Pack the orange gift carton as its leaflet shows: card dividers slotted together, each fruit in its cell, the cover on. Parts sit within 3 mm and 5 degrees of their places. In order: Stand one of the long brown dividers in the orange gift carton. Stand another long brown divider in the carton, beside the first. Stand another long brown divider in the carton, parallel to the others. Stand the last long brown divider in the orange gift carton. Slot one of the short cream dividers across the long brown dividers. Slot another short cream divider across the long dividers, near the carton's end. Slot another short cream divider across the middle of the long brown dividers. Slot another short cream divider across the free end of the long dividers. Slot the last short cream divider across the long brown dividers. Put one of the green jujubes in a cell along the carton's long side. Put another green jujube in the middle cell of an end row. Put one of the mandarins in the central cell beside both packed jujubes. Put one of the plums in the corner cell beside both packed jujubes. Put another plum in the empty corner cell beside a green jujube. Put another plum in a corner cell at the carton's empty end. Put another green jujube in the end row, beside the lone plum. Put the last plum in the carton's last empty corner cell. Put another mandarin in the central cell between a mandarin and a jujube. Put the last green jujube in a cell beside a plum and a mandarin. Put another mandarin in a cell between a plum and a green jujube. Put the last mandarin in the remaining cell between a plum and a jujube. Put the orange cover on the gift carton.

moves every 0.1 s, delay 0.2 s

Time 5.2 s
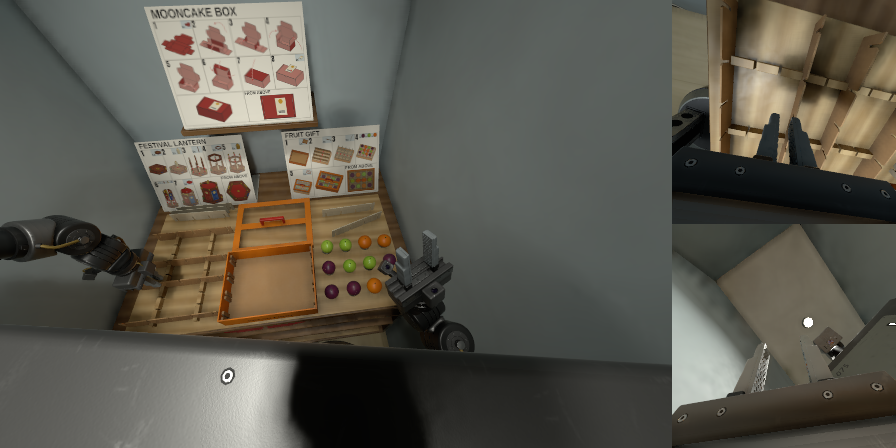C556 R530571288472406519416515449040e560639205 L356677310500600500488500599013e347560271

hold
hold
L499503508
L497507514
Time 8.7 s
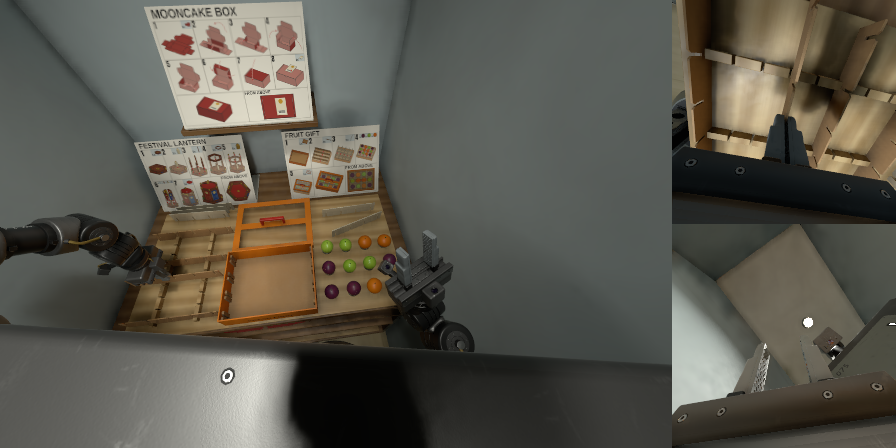C556 R530571288471406519416515449040e561639206 L356678317500600501487499599002e350561277

L561486493
L567496494499500498500
L569501492
L568501492500500498500e516508529
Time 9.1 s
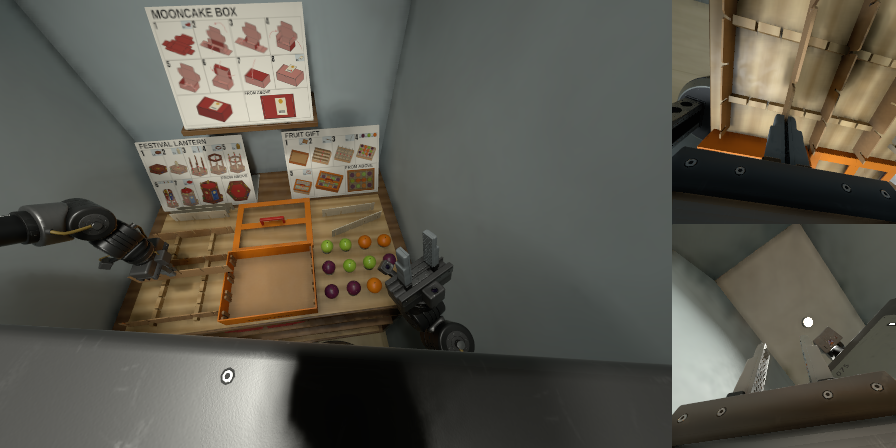C556 R530571288472406519416515449040e561639206 L376670315501600500487500599002e350559278

L569501491500501498500e519509533
L569500492500501497500e524511536
L569501492e529513540
L567500494500500498500
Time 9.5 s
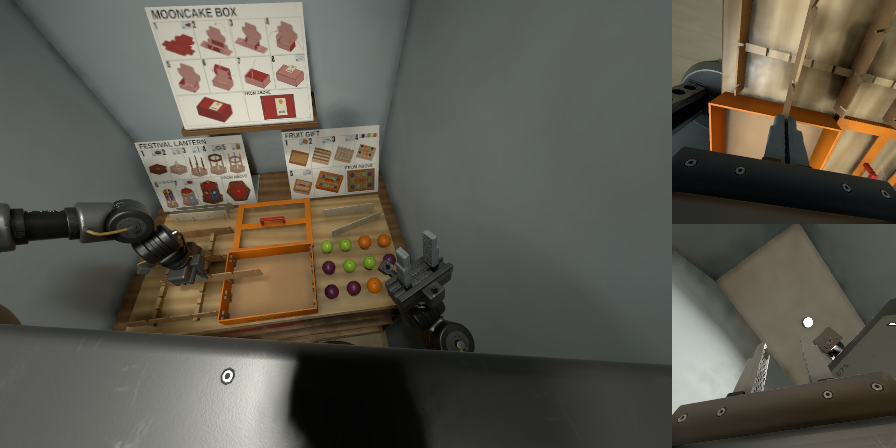C556 R530571288471406519416515449040e561639206 L403670312503600500488500599002e357563290

L566502493500500498500
L564502493
L553503493
L539504496500500499500
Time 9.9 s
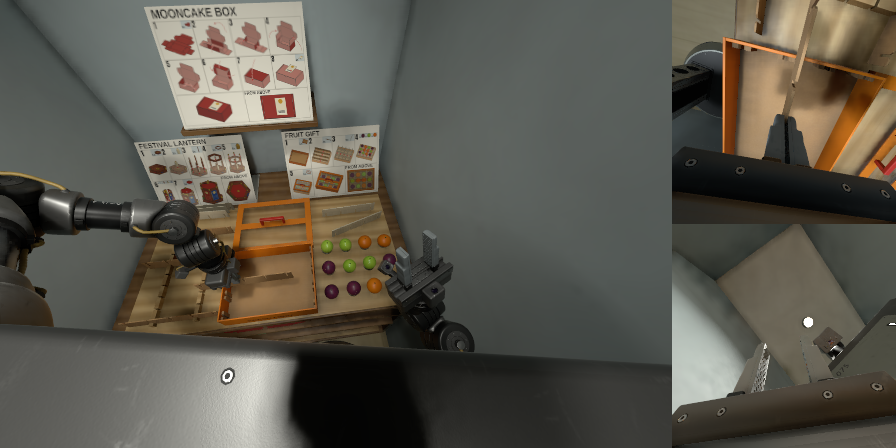C556 R530571288472406519416515449040e561639206 L428671309506600500488500599002e372569305

L521504497e519506513
hold
hold
L499499500
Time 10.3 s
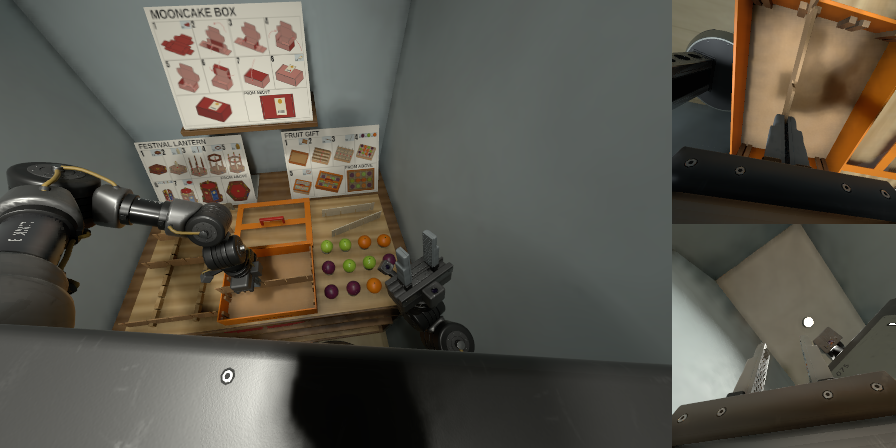C556 R530571288472406519416515449040e560639206 L439672308506600500488500599002e381572312

hold
L501502501
L500508502
L500512503
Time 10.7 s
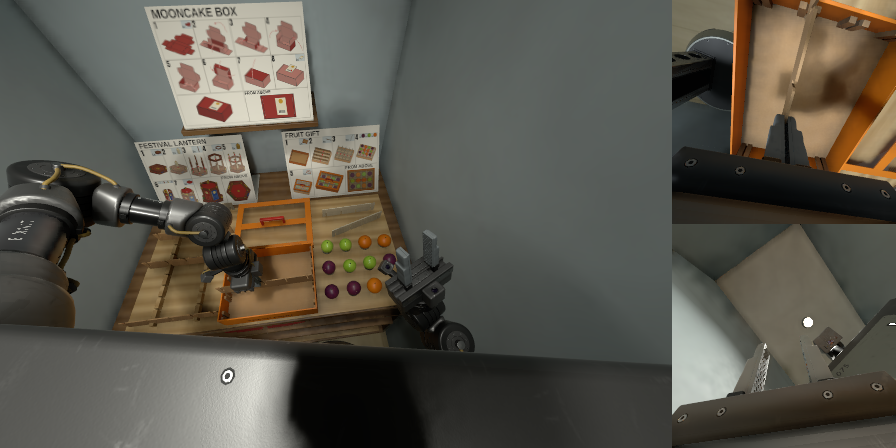C556 R530571288471406519416515449040e561639206 L439672308506600500488500599002e381572312

L499511502501500500500
L499508500
L496505499
L496504500500499502500
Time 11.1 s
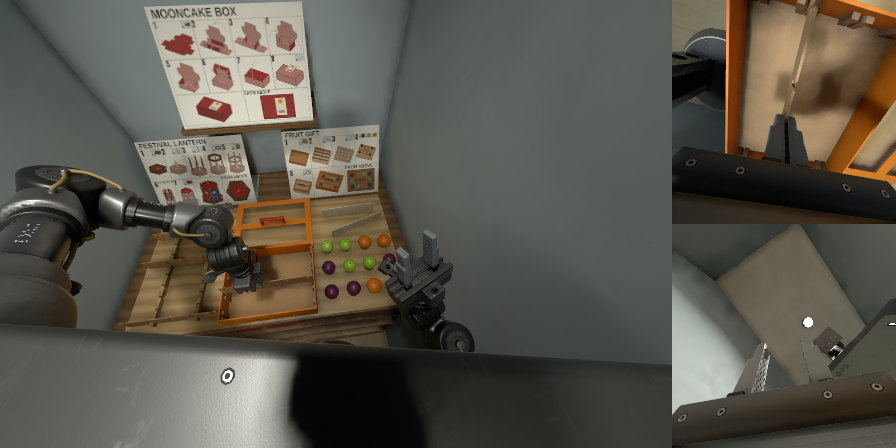C556 R530571288471406519416515449040e561639206 L439676309506600501488500599002e381575311

L499505500500499504500
L502509500499500505500
L502513500499500504500
L502519500
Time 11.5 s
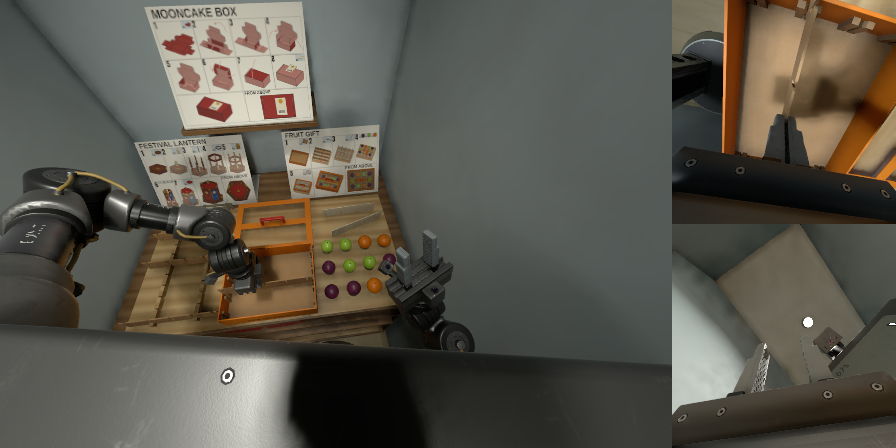C556 R530571288471406519416515449040e561639206 L438679309502600501487500599002e384576313

L501525500500500501500
L500528500
L501528500
L501522500e506512498
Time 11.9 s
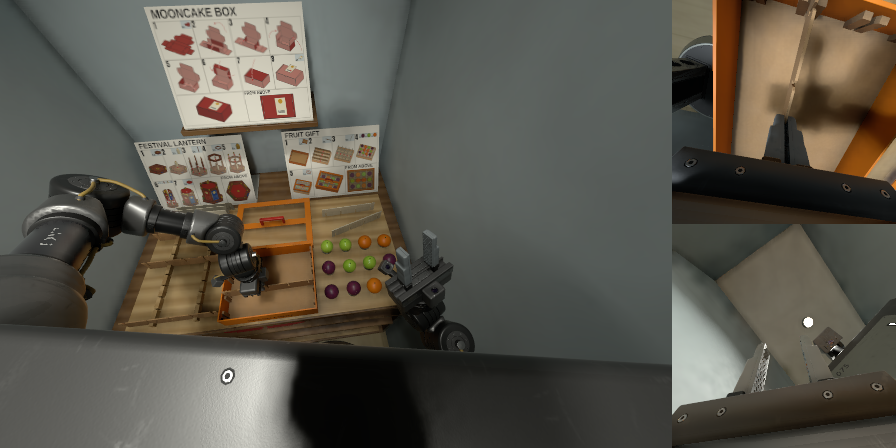C556 R530570288471406519416515449040e561639206 L438687309500600500487500599003e387582313

L500511500
hold
hold
hold
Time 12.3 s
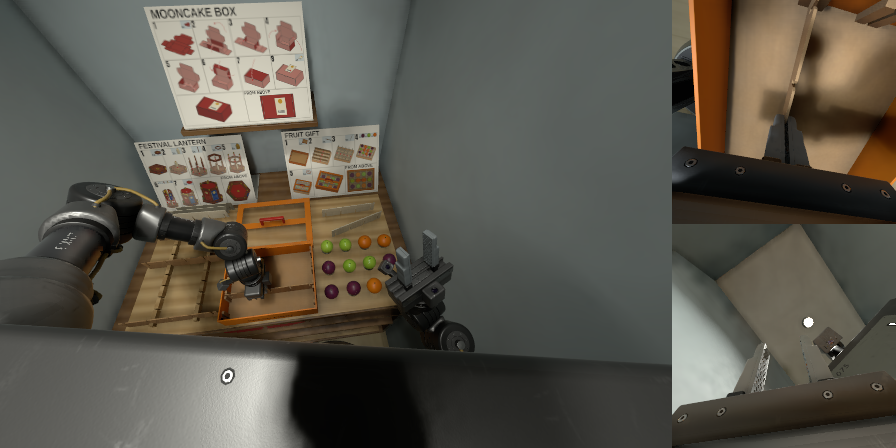C556 R530571288472406519416515449040e560639206 L438693309499600500487500599002e389585312

L500500500500500499510
L500500500500500499508
hold
hold
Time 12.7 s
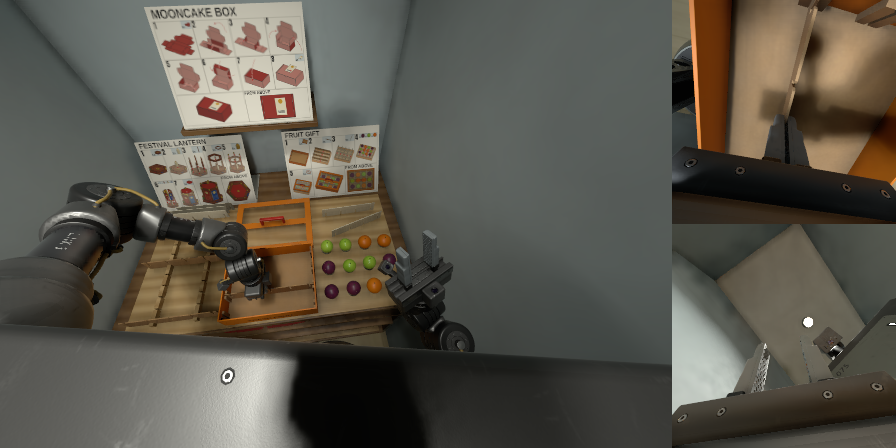C556 R530571288471406519416515449040e560639206 L438693309500600500487500599006e389585312

L500498500
L500485500
L498471500
L482464495
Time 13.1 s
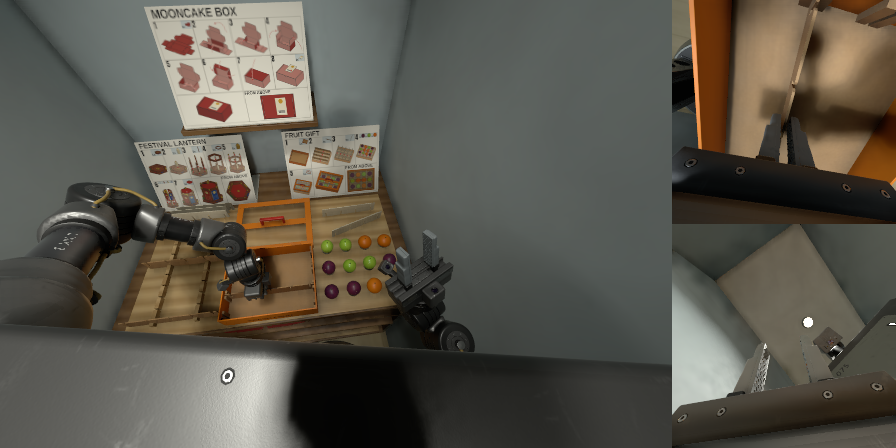C556 R530571288471406519416515449040e561639206 L438691308500600500487500599010e388584312

L463467488
L445478481
L437490478e446479456
L432498477e447480448
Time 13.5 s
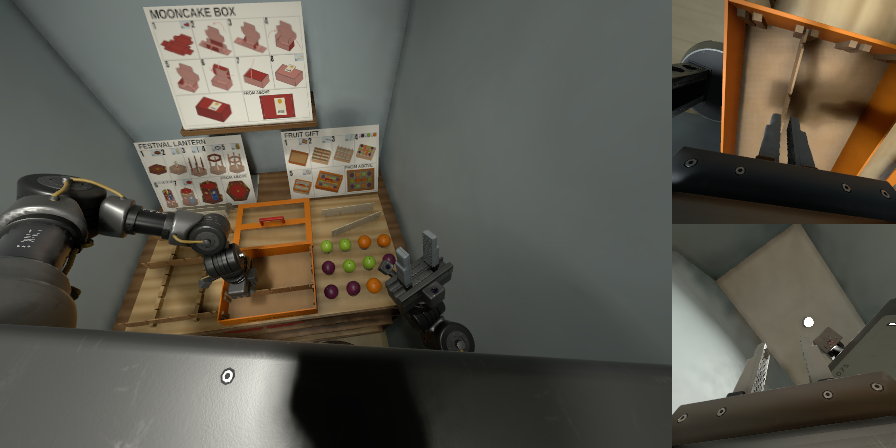C556 R530571288472406519416515449040e560639206 L427679305501600500487500599010e374575306

L433500477
L433500477
L434500477500500501500
L433500478
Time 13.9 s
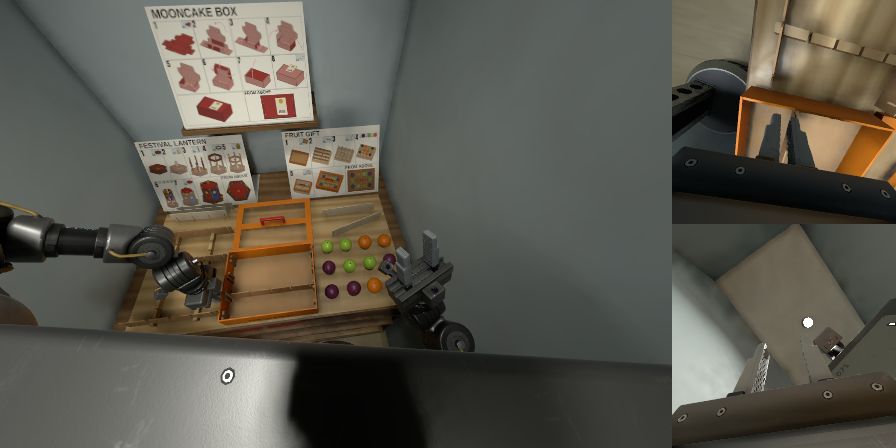C556 R530571288471406519416515449040e561639206 L401678296501600500487500599010e355567284

L434500478
L434501478
L438503479
L450508483
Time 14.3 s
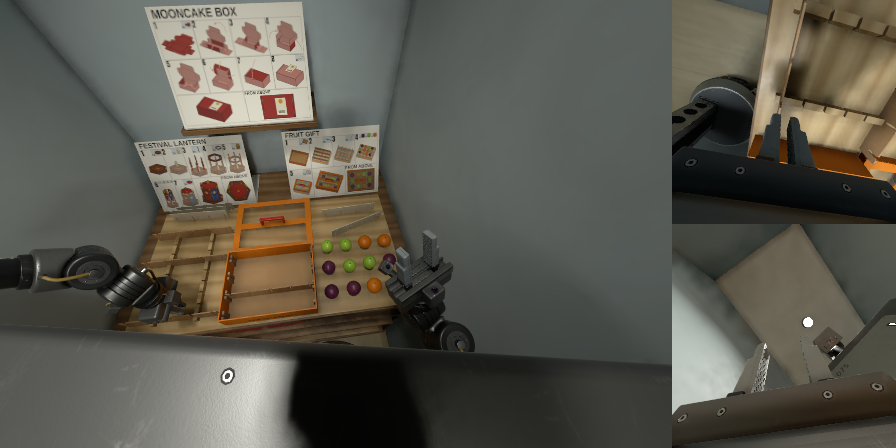C556 R530571288471406519416515449040e561639206 L375678288500600500487500599010e345560263

L466511488
L482508495
L493504499
hold
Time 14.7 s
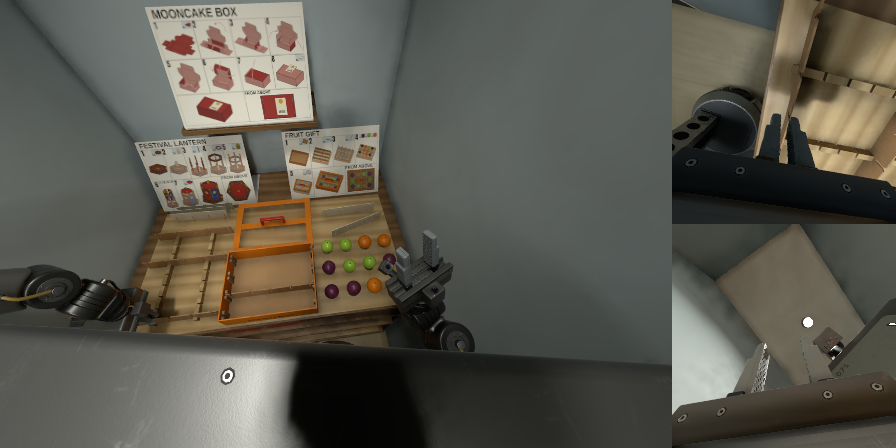C556 R530571288471406519416515449040e561639206 L360682282500600500487500599010e343558255

hold
L501499499
L501504502
L500511507
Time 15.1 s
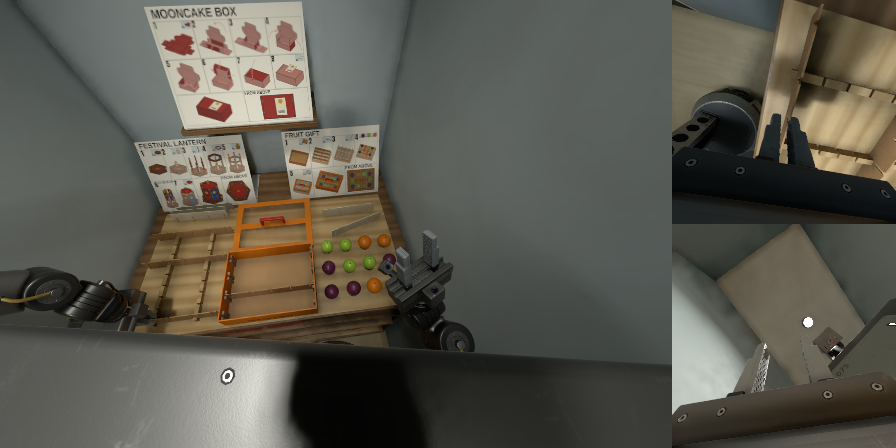C556 R530571288471406519416515449040e561639206 L360682282500600500487500599010e343558255

L499518509
L499521508
L500522505
L501520502
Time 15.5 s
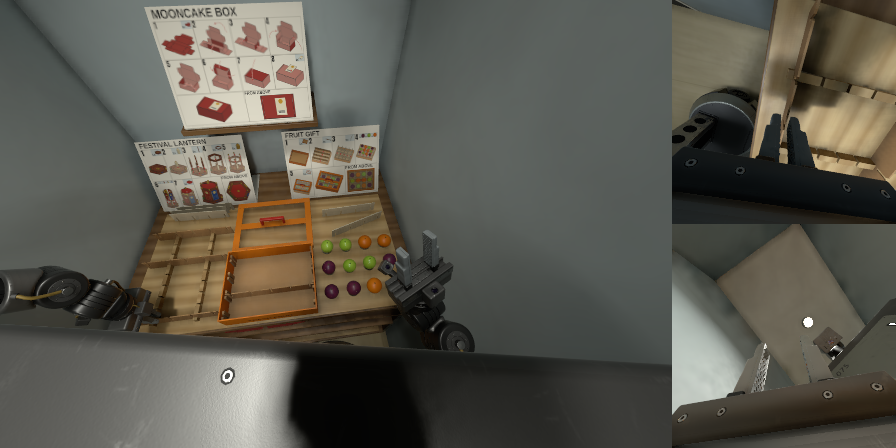C556 R530571288471406519416515449040e561639206 L360688285500600500487500599010e345562260

L500514500
hold
hold
L500500500
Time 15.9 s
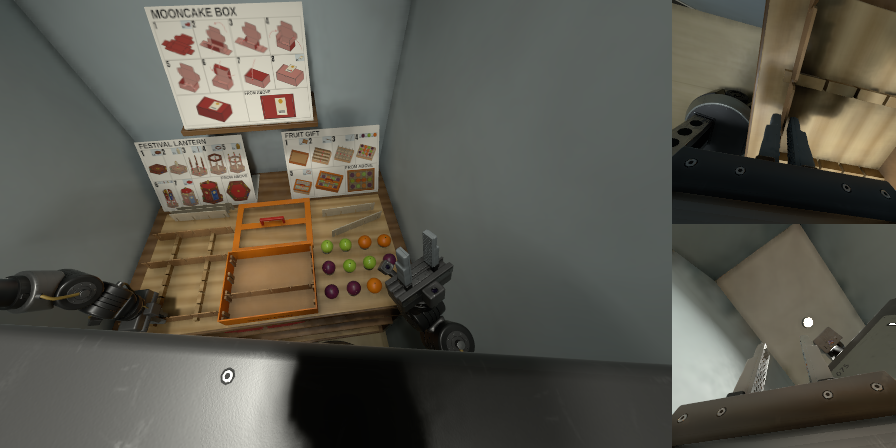C556 R530571288471406519416515449040e561639206 L360694286500600500487500599010e346566264

hold
L500500500500500500490
hold
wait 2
L500497500
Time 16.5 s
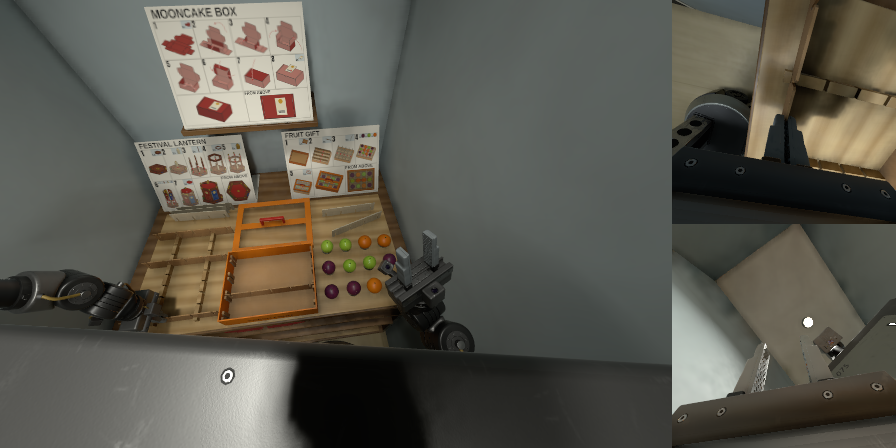C556 R530571288471406519416515449040e561639206 L360694286500600500487500599002e346566264

L500486500
L500471500
L501455500
L505445500
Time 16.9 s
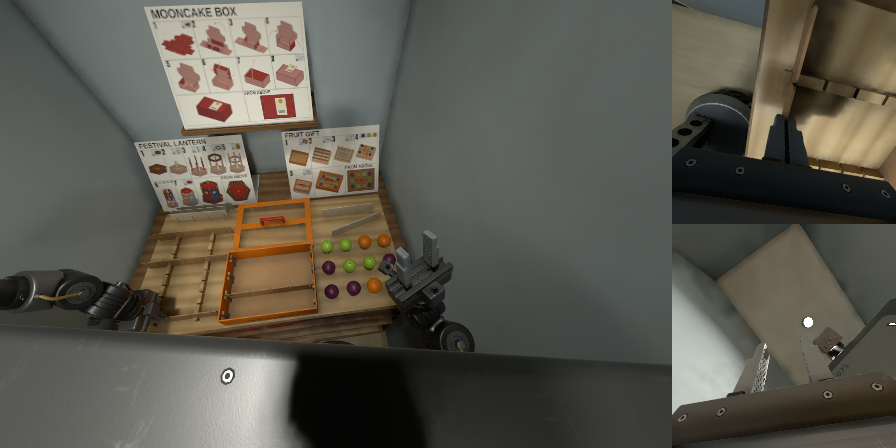C556 R530571288471406519416515449040e561639206 L360689286500600500487500599002e345563261

L523452501
L544467502499500499500
L560485505499500498500
L567495506
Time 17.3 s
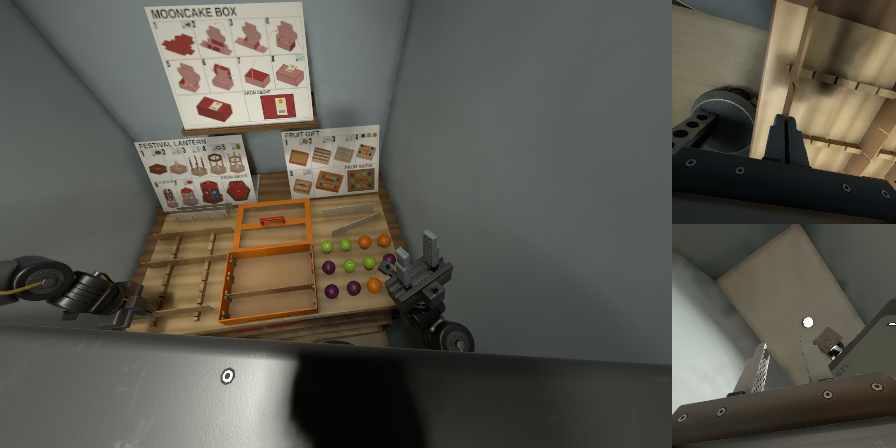C556 R530571288471406519416515449040e561639207 L365672286500600501487499599002e342555253

L568500505500501498500
L568501505500501498500e517520550
L568501504500500498500
L568500505500500498500
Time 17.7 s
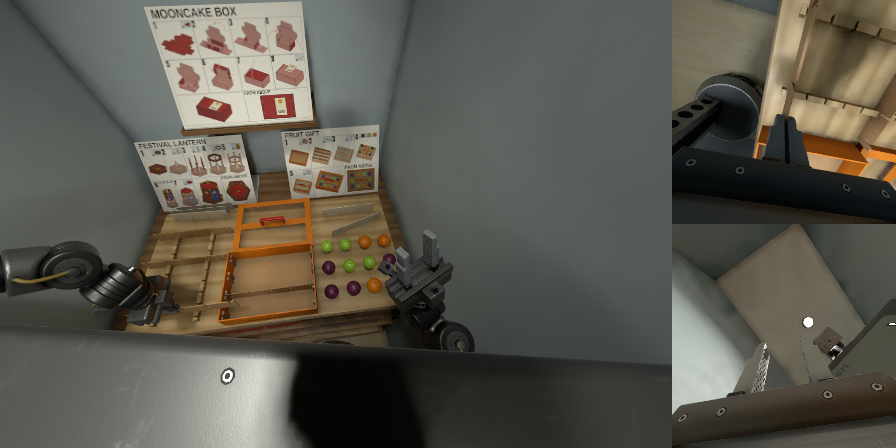C556 R530571288471406519416515449040e561639206 L393670288502600500488500599002e346562267

L567500504500500498500
L567501505500500498500
L566502504e555525564
L563502504500500499500e559521560
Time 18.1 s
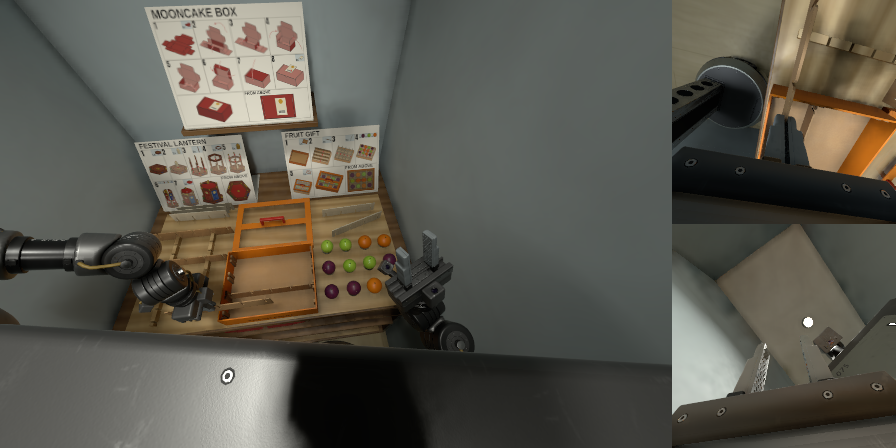C556 R530571288472406519416515449040e561639206 L415670290504600501487500599002e360572290

L552502503e554517547
L538503502e541513531
L520503501e522508515
Le509503506
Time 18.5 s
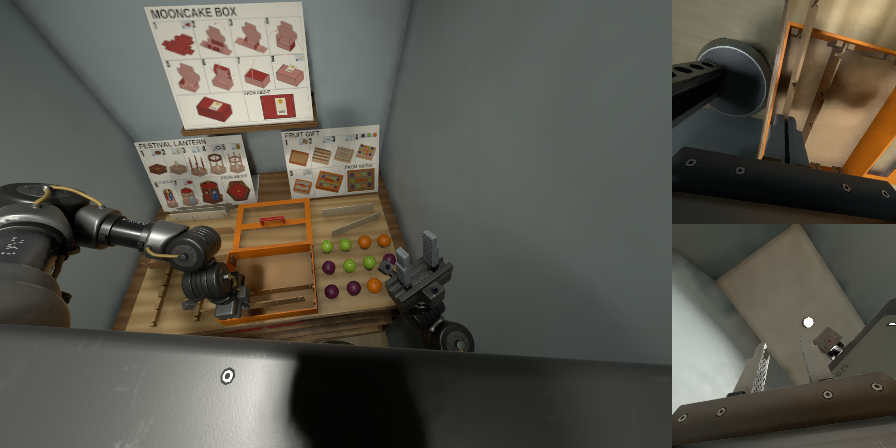C556 R530571288472406519416515449040e560639206 L438671291505600501487500599002e380579309

hold
hold
hold
L500505501
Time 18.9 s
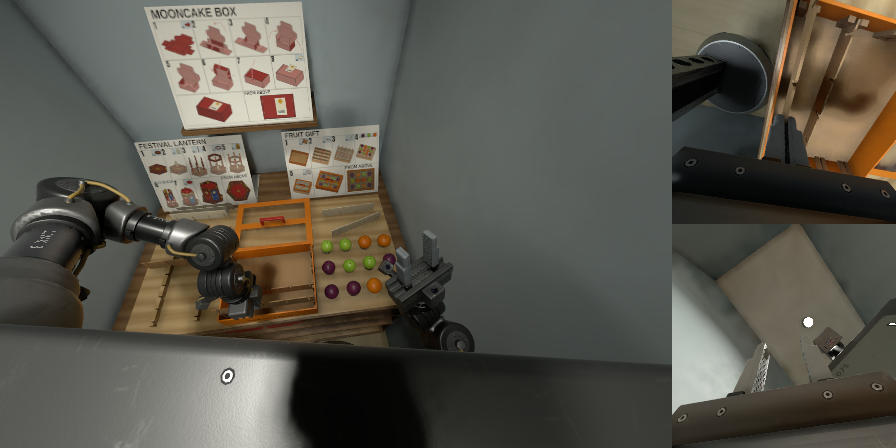C556 R530571288471406519416515449040e561639206 L441672291506600501487500599002e383580311

L500511502
L499513502
L499510501
L497506500
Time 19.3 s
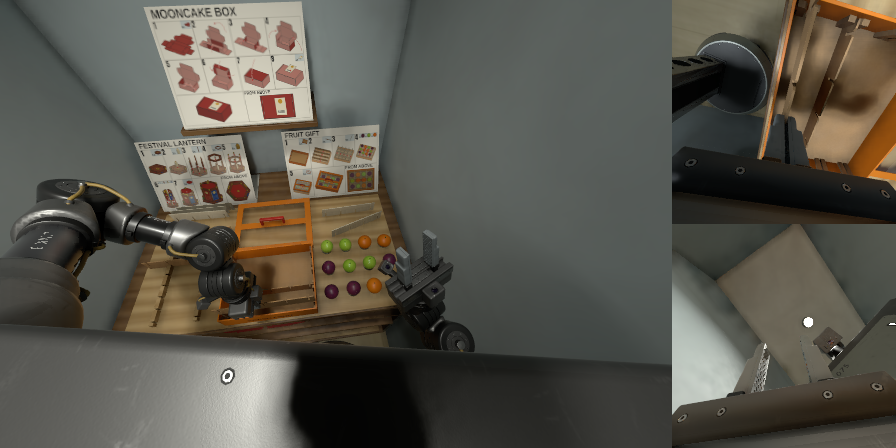C556 R530571288471406519416515449040e560639206 L441675292505600500487500599002e382582309

L497504499
L498504499500500502500
L500507500500499504500
L501511500499500505500
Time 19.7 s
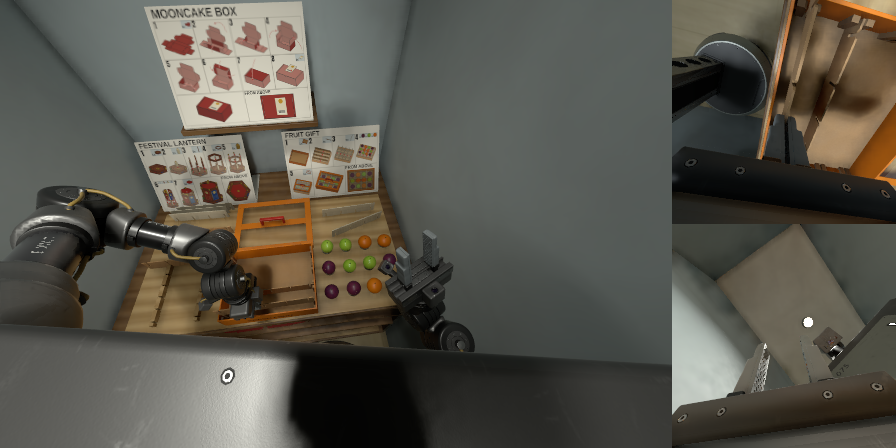C556 R530571288471406519416515449040e561639206 L440677292505600501487500599002e382583308

L501516500
L501522500500500501500
L501527500
L501528500
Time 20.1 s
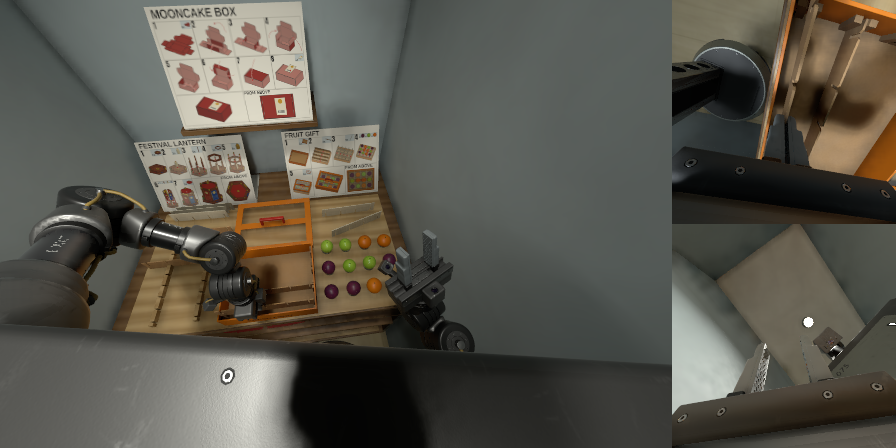C556 R530571288472406519416515449040e560639206 L440682292500600499487501599002e386587309

L500524500e503511494
L500515500500500500500e503506497
hold
hold
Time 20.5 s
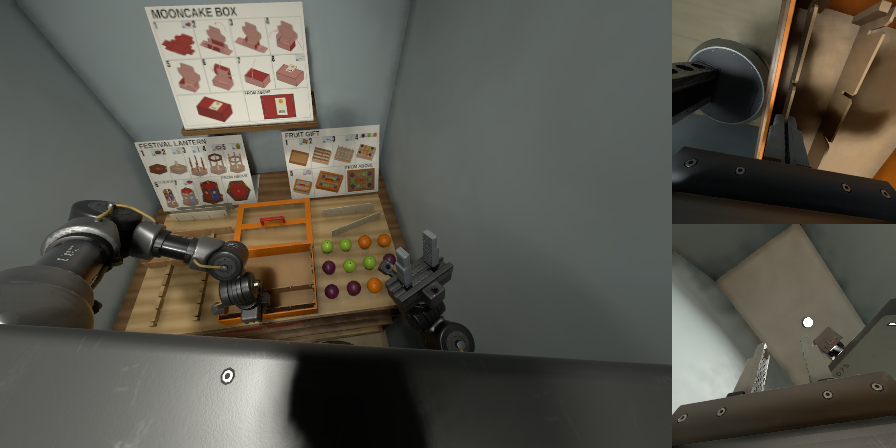C556 R530571288471406519416515449040e561639206 L441693292500600500487500599002e387592307

hold
L500500500500500500510
L500500500500500500508
hold
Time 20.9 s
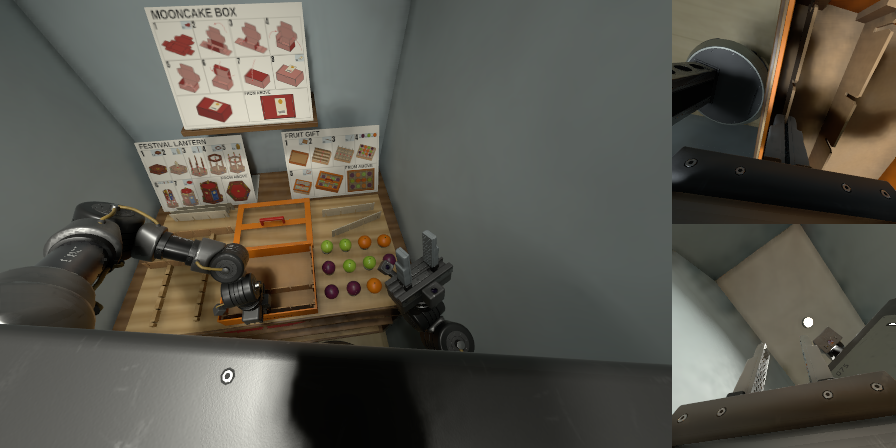C556 R530571288471406519416515449040e561639206 L441693292500600500487500599002e387593307

hold
L500497500
L500485500
L497471501
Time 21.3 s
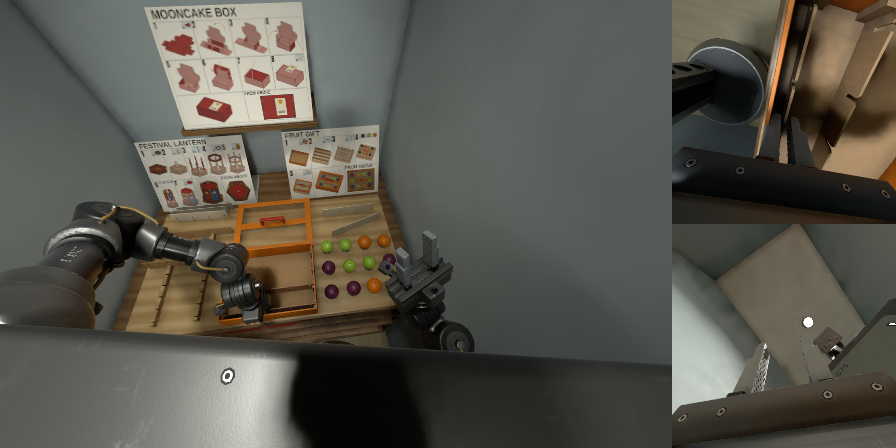C556 R530571288471406519416515449040e561639206 L441693292500600500487500599010e387593307

L482465509
L464468518
L447479526
L440490529
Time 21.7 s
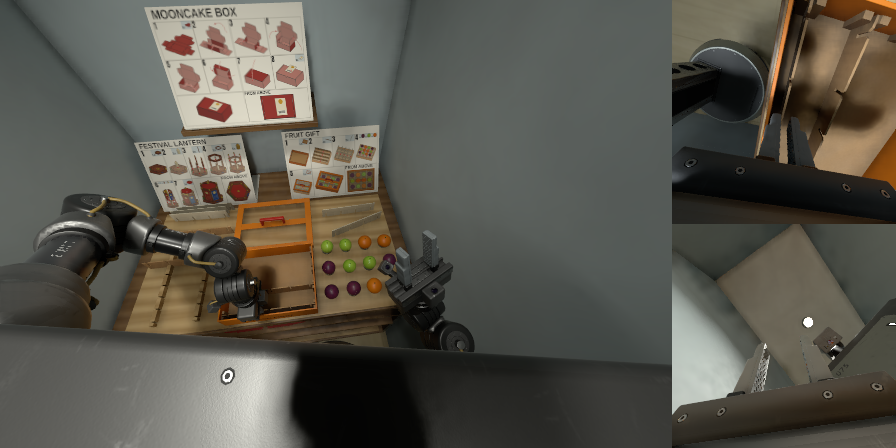C556 R530571288472406519416515449040e560639206 L436682294500600500487500599010e379583306

L437498530e458472467
L437499531e465473470
L437499531
L438499531
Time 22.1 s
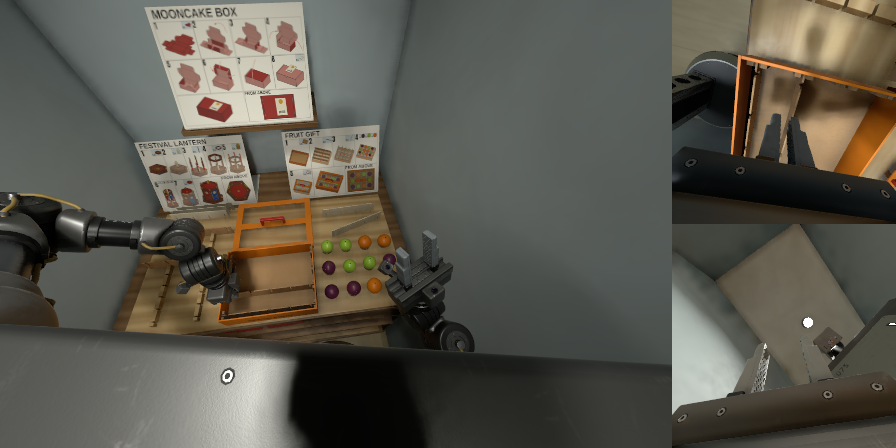C556 R530571288471406519416515449040e561639206 L414678305500600500487500599010e363572295

L437500532
L436500531
L437500531
L437500531
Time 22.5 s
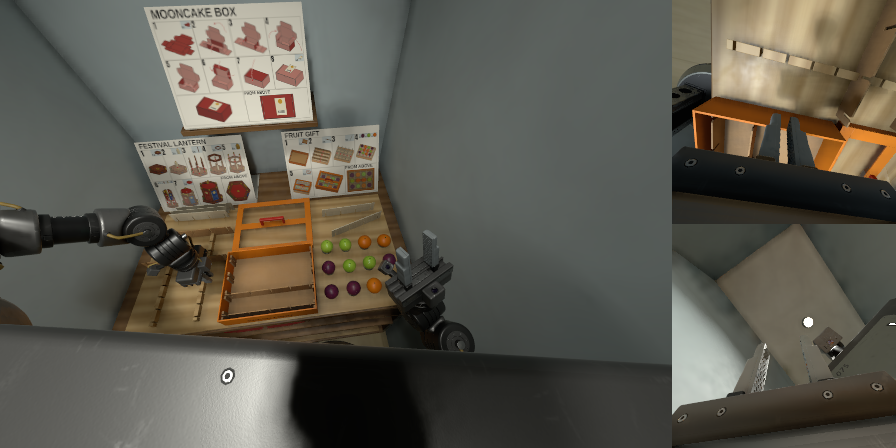C556 R530571288471406519416515449040e561639206 L389678317500600500487500599010e356566286

L439501531e503498506
L441503529e507501511
L453507524e510507513
L467511516e511511513
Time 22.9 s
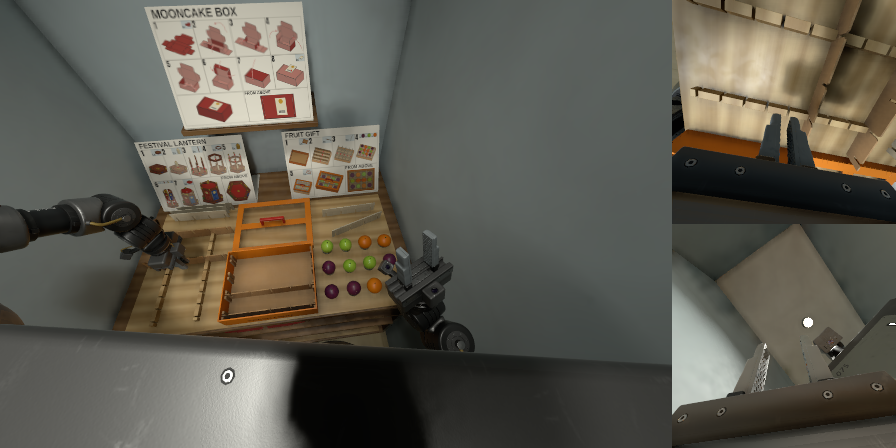C556 R530571288471406519416515449040e561639206 L365679329501600499487501599010e356565287

L483510508
hold
hold
hold
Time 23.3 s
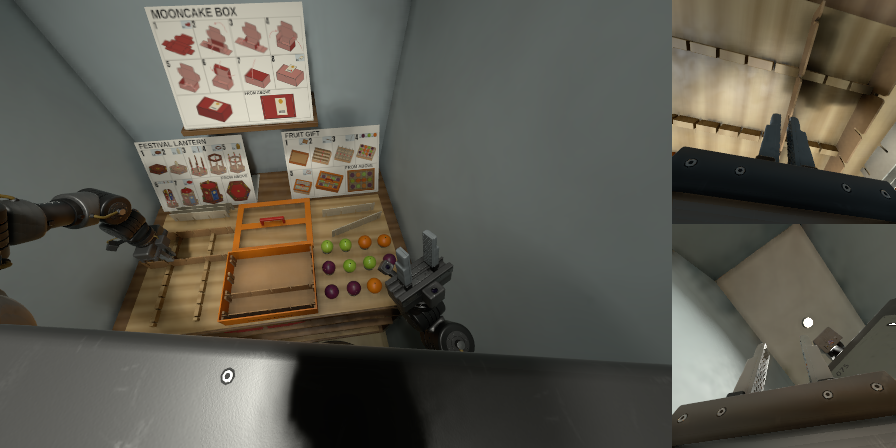C556 R530571288471406519416515449040e561639206 L353682335501600500487500599010e360569291

hold
L500508504
L499515508
L500521508
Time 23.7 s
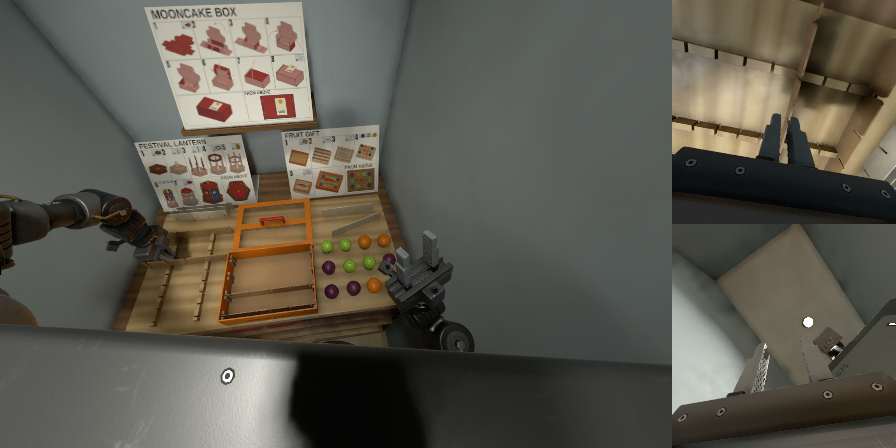C556 R530571288471406519416515449040e561639206 L353682335500600500487500599010e360569291

L500521506
L500521503
L500517501
L500511499500500501500
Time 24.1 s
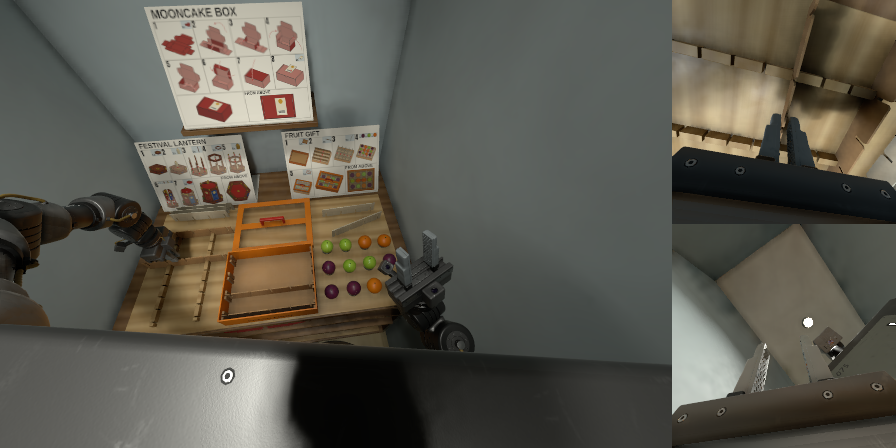C556 R530571288471406519416515449040e561639206 L353690337500600500487500599010e365576295

hold
hold
hold
L500499500500500500490
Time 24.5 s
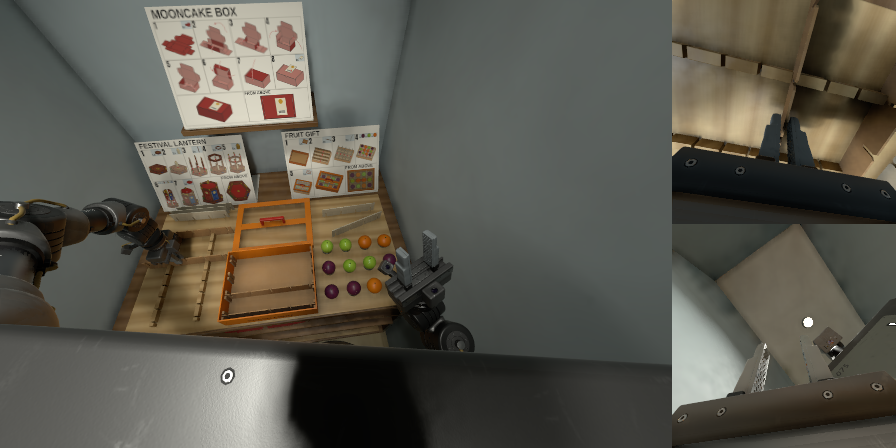C556 R530571288471406519416515449040e561639206 L353694337500600500487500599010e367579296

hold
L500500500
hold
L500498500
L500486500
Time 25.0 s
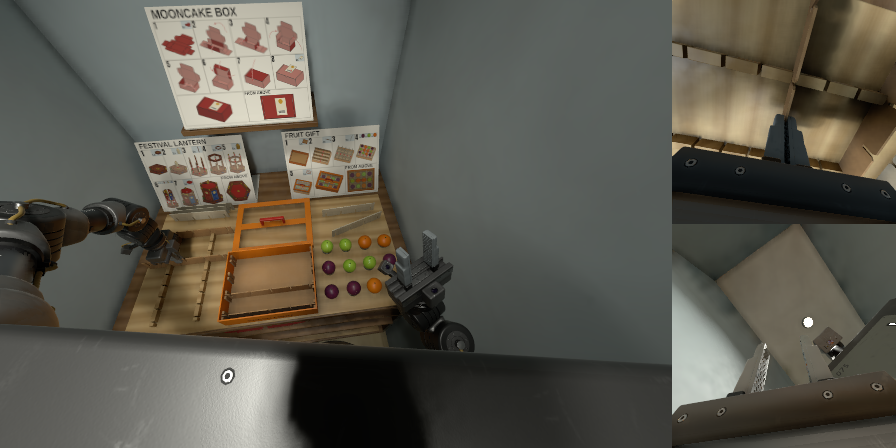C556 R530571288471406519416515449040e561639206 L353694338500600500487500599002e367579296

L500470500
L501452500
L505444499
L524452496500500499500e482465486
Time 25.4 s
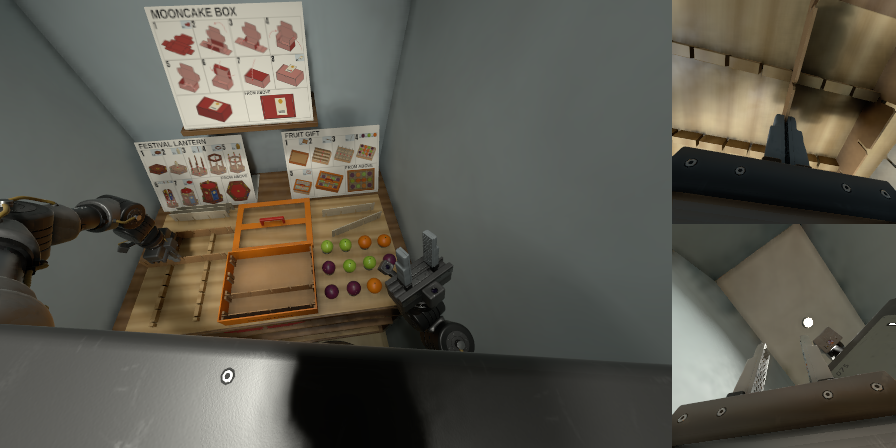C556 R530571288471406519416515449040e561639206 L353684337499600500487500599002e362571293

L547469493
L563486490
L568495491500500498500
L568500490
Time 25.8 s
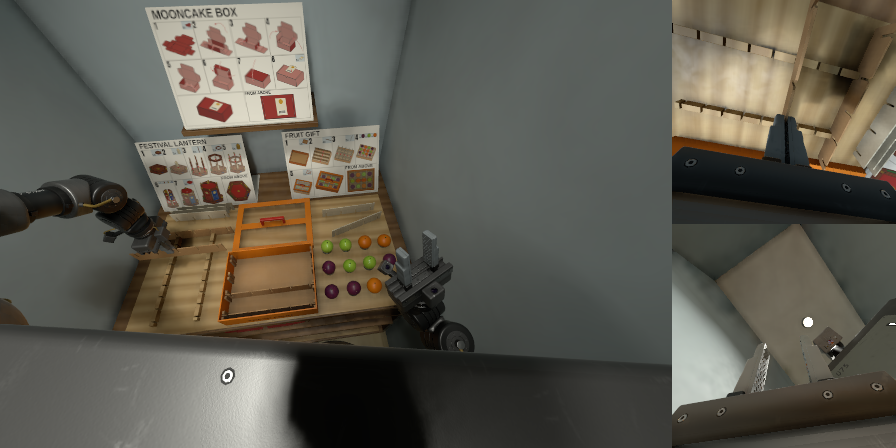C556 R530571288471406519416515449040e561639206 L364671336500600500487499599002e357561290

L568501490500500497500e511505515
L569501490e516506521
L568501489500500498500e520508524
L568501490e524509527
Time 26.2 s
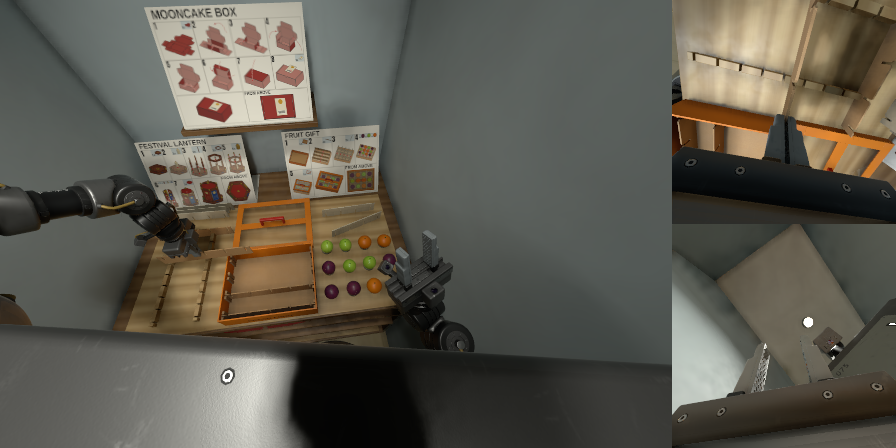C556 R530571288471406519416515449040e561639206 L394670332502600501487500599002e361563294

L569501490500500498500
L567501490
L564502490500500498500
L553503491
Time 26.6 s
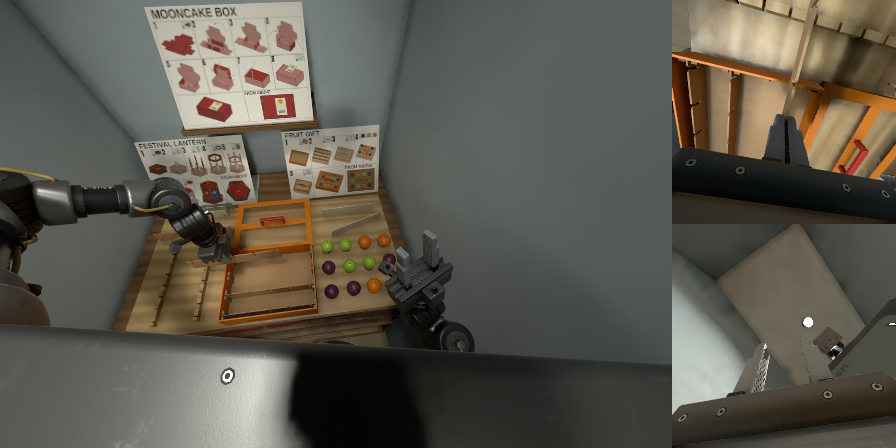C556 R530571288472406519416515449040e561639206 L417670328504600501487500599002e371567305

L539504494
L521503496
hold
hold
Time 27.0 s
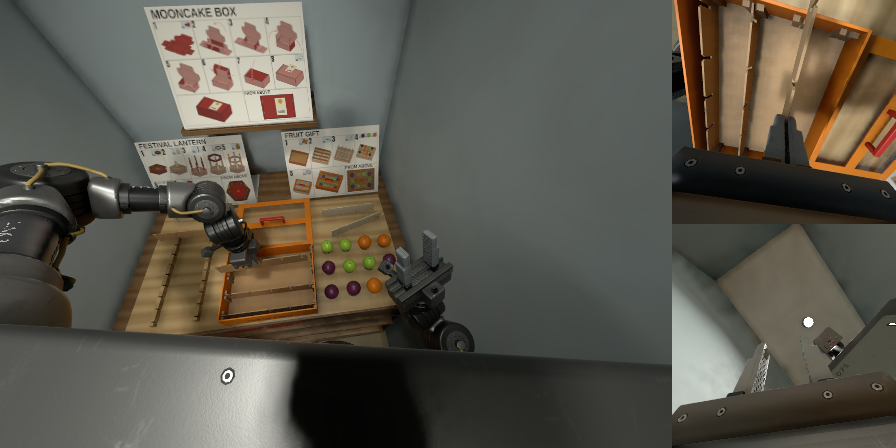C556 R530571288472406519416515449040e560639206 L436672325505600501487500599002e381572312

hold
hold
L500506502
L500512503500501500500
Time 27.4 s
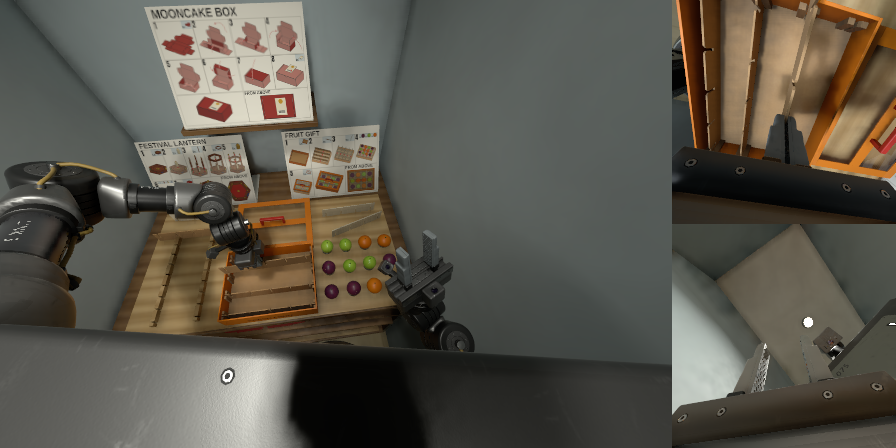C556 R530571288471406519416515449040e561639206 L437672325505600501487500599002e381572312

L500513502e504505501
L499510500
L498506500
L496504499
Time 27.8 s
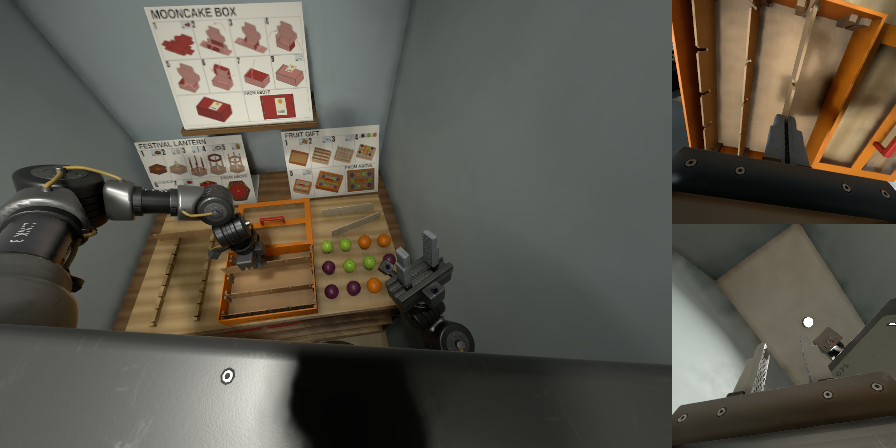C556 R530571288471406519416515449040e561639206 L436676326505600501488500599002e382574312

L498504500499500502500
L500507500499500504500
L501512500499500505500
L501516500500500504500
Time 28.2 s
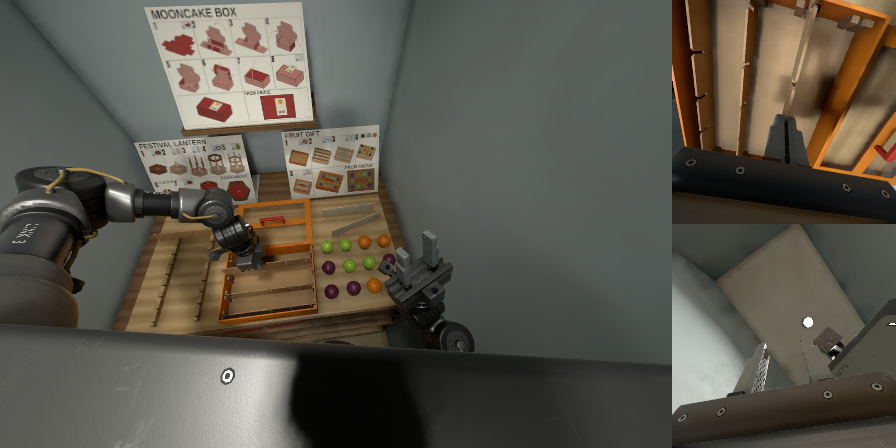C556 R530571288471406519416515449040e561639206 L436678326504600500488500599002e384575313

L501523499
L500528499
L499529499
L499526500
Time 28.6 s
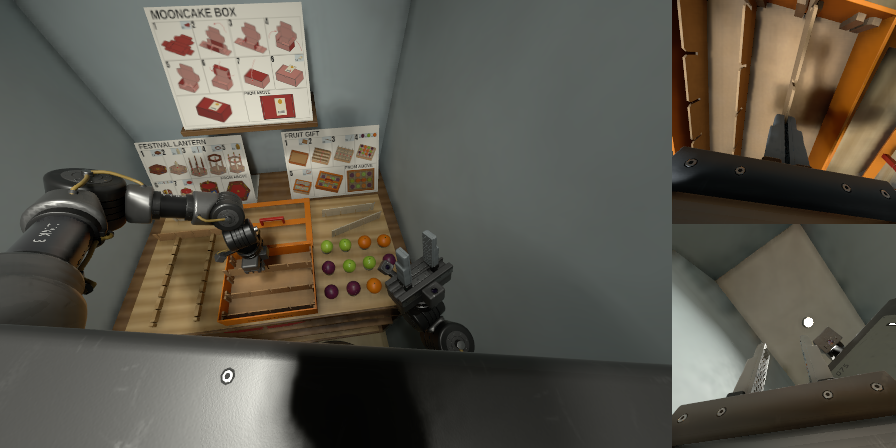C556 R530571288472406519416515449040e560639206 L436684326499600500488500599003e388581314

L499516500
L500507500
hold
hold
